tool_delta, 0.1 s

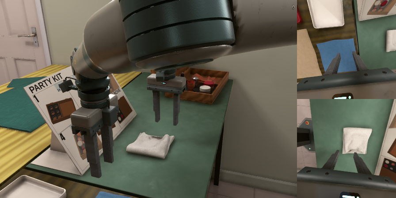R 53 460 882, 0 100 0, -91 0 42, 60. L -126 407 549, 0 100 0, 37 0 93, 50. Base. Camera 558, -1 39 92, 100 3 0

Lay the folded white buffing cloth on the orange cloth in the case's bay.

R527497511500501493500 L500500500500500500500 B500500500
